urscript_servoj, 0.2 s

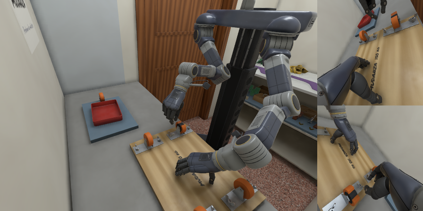R joints -68 55 62 76 -38 -65 -15, 551 93 117, 5 1 -100, 94 34 5, 8, tips 16 30 123, 16 63 124, 7 44 73, -10 40 65, -21 39 59. L joints 36 59 -49 34 78 -74 -80, 618 304 32, 3 -2 -100, -48 88 -3, 96, tips 16 11 122, 21 -106 124, 4 -107 125, -13 -107 122, -28 -104 102. Torso joints 594. Base. Camera 930 486 539, -50 -68 -54, -81 58 3
servoj([-1.1902, 0.9539, 1.0753, 1.3319, -0.6682, -1.1361, -0.2575]) # right
rq_move(234) # right
set_thumb([0.016, 0.030, 0.123]) # right
set_index([0.016, 0.063, 0.124]) # right
set_middle([0.007, 0.044, 0.073]) # right
set_ring([-0.010, 0.040, 0.065]) # right
set_little([-0.021, 0.039, 0.059]) # right
servoj([0.6272, 1.0383, -0.8495, 0.5979, 1.3677, -1.2906, -1.3976]) # left
rq_move(0) # left
set_thumb([0.016, 0.011, 0.122]) # left
set_index([0.021, -0.106, 0.124]) # left
set_middle([0.004, -0.107, 0.125]) # left
set_ring([-0.013, -0.107, 0.122]) # left
set_little([-0.028, -0.104, 0.102]) # left
set_torso([0.594])
set_base([0.000, 0.000, 0.0000])

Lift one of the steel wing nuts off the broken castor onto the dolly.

servoj([-1.1111, 0.9490, 1.0721, 1.2638, -0.5691, -1.1400, -0.4057]) # right
rq_move(209) # right
set_thumb([0.015, 0.024, 0.124]) # right
set_index([0.015, 0.070, 0.125]) # right
set_middle([0.007, 0.044, 0.074]) # right
set_ring([-0.010, 0.040, 0.066]) # right
set_little([-0.021, 0.039, 0.060]) # right
servoj([0.6047, 1.0369, -0.8587, 0.5574, 1.3559, -1.2733, -1.3965]) # left
set_thumb([0.019, 0.007, 0.123]) # left
set_middle([0.002, -0.108, 0.126]) # left
set_torso([0.593])
set_base([0.000, 0.000, -0.0001])
